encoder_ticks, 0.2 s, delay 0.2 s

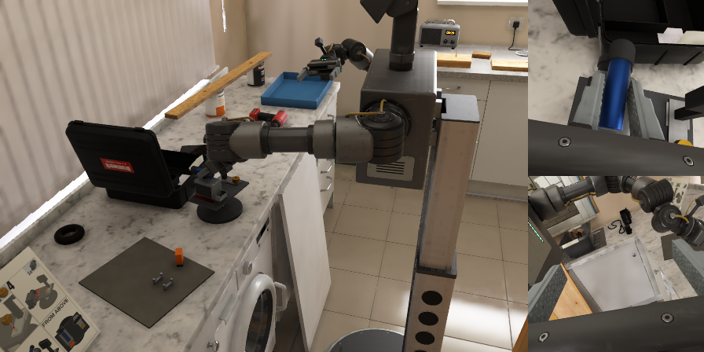R joints -2 58 35 135 -53 46 -89, 337 -275 1356, 14 99 -7, 97 -15 -17, 110. L joints 87 10 -110 91 -42 -47 -37, 662 6 1098, 74 -20 -64, -26 -96 0, 25. Torso joints 925. Base. Camera 7 1314 1927, 28 -82 -51, -95 -29 -5
2023,2707,2444,3586,1444,2570,1037,110,3043,2159,798,3083,1565,1518,1632,25,925,0,0,2048

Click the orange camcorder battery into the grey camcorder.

2022,2707,2446,3587,1444,2571,1038,110,3047,2164,804,3099,1550,1512,1644,38,925,0,0,2048
